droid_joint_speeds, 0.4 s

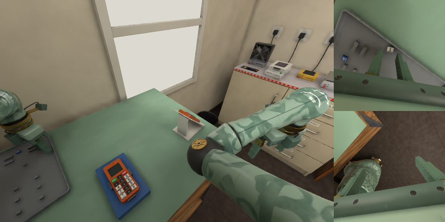R joints 73 -21 67 120 50 149 29, 402 -424 47, 0 0 -100, 2 -100 0, 110. L joints 79 47 -58 75 112 -121 -150, 598 370 32, 0 0 -100, -55 -83 0, 29. Torso joints 218. Base. Camera 204 -18 461, 75 -17 -63, -21 -98 0

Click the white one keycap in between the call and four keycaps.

[0.00, 0.00, 0.00, 0.00, 0.00, 0.00, 0.00, 0.00, -0.05, -0.01, 0.01, -0.02, -0.06, 0.05, -0.07, 0.82, 0.000, 0.000, 0.000, 0.000]
